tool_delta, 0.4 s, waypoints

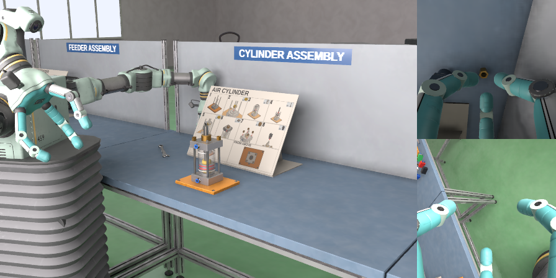R -257 197 794, 62 75 -25, -69 66 28, 86, tips 0 -51 147, 45 25 147, -45 25 147. L -2 456 1950, 6 100 6, 9 -7 99, 23, tips 0 20 146, 17 -10 146, -17 -9 146. Base. Camera 504, 0 24 97, 100 2 0

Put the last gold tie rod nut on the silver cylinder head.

R500500500500500500501t500499500i500500500m499500500 L502496535500500498499t500500500i500500500m500500500 B500500500
